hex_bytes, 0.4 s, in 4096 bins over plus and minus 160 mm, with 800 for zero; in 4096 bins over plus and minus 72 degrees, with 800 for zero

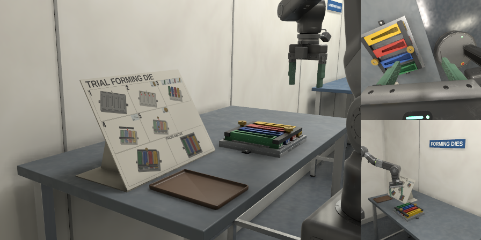R 402 130 1197, 0 100 1, 62 1 -78, 90. Base. Camera 358, 0 21 98, 100 0 0

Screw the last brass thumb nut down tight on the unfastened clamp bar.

8268828448008008002EA800800800
